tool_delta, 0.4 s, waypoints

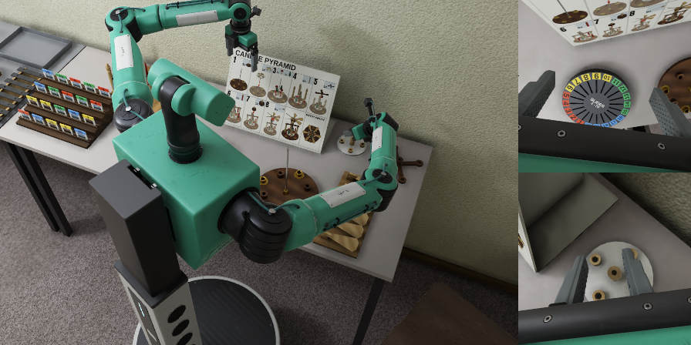R 335 1396 1351, -36 73 58, 86 1 52, 40. L -67 1135 1440, 0 100 0, 70 0 -72, 110. Base. Camera 1473, -1 77 64, 100 1 0

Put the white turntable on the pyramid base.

R494502509499500501500 L500500500500500500500 B500500500
